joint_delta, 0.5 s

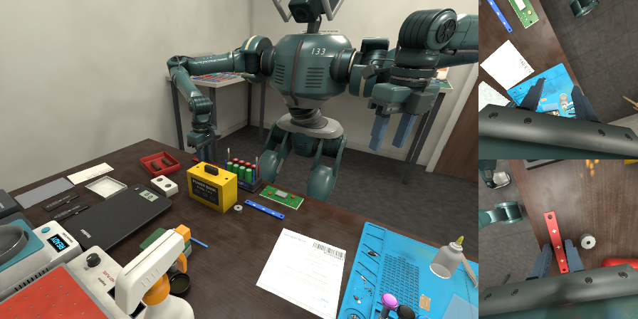R joints 82 53 -102 113 -101 75 -28, 401 -215 17, 0 0 -100, 100 0 0, 26. L joints 133 65 -122 110 -72 91 -91, 403 324 231, 0 0 -100, -76 65 0, 50. Torso joints 310. Base. Camera 950 316 436, -72 -49 -48, -57 82 0

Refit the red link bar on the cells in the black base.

R497499499499497497500483 B500500500
